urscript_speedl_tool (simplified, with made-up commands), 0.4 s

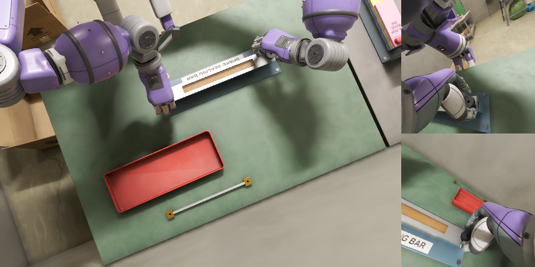R -88 862 185, 0 100 1, 27 1 -96, 33, tips 15 23 124, 21 71 125, 4 71 125, -12 72 122. L 207 862 310, -1 100 -1, 78 0 -63, 33, tips 15 -22 124, 21 -71 125, 4 -71 125, -12 -72 122. Base. Camera 933, 1 100 9, 100 -1 0

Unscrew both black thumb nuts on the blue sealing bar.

right: speedl(in_tool([-0.004, 0.002, 0.000, 0.00, 0.00, 1.94]), a=5)
right: rq_move(200)
right: set_thumb([0.000, 0.012, 0.000])
right: set_index([0.000, -0.025, 0.000])
right: set_middle([0.000, -0.011, 0.000])
right: set_ring([0.000, -0.015, 0.000])
left: speedl(in_tool([0.001, 0.006, 0.000, 0.01, 0.01, 1.93]), a=5)
left: rq_move(209)
left: set_thumb([0.000, -0.019, 0.000])
left: set_index([0.000, 0.013, 0.000])
left: set_middle([0.001, 0.012, 0.000])
left: set_ring([0.000, 0.013, 0.000])
set_base([0.000, 0.000, 0.000])
